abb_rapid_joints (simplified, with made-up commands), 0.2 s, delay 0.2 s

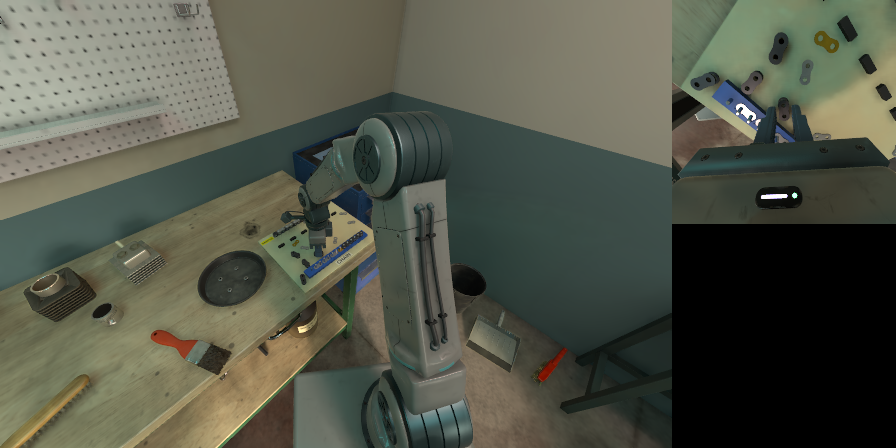R joints -6 28 14 111 -9 42 117, 509 142 39, 0 1 -100, 100 -4 0, 21. Torso joints 528. Base. Camera 5 141 643, 71 -8 -70, -11 -99 0
MoveAbsJ [-6.5,27.9,13.6,110.9,-9.2,41.9,117.5], v10, fine, tool0;
g_MoveTo 20.7;
Set_torso [527.8];
Set_base [0.0,0.0,0.0];

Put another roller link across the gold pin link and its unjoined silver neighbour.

MoveAbsJ [-6.7,28.9,13.5,111.2,-9.6,40.7,116.9], v20, fine, tool0;
g_MoveTo 0.0;
Set_base [-0.1,0.0,0.0];
